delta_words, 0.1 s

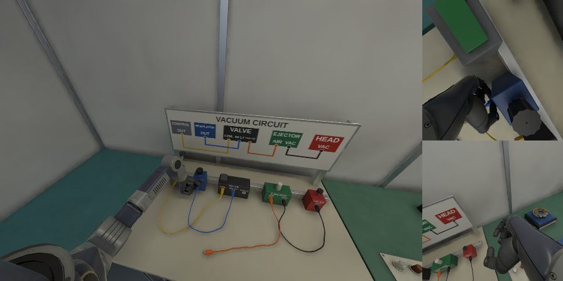R 652 309 197, -54 67 50, 74 11 66, 14, tips 17 27 106, 17 68 107, 6 43 74, -10 40 66, -22 39 60. L -64 637 474, 82 58 -1, 57 -81 -16, 2, tips 17 -35 106, 18 -58 109, 6 -45 63, -10 -43 56, -22 -42 51. Base. Camera 682, 0 57 82, 100 0 0

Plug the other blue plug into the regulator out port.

R right 1 down 1 away 1 tipaway 0 open 1t501499500i500500500m500500499r500500499l500500500 L right 3 up 2 away 9 tipaway 0 close 1t503482488i505521485m500501500r500500500l501501501 B500500500
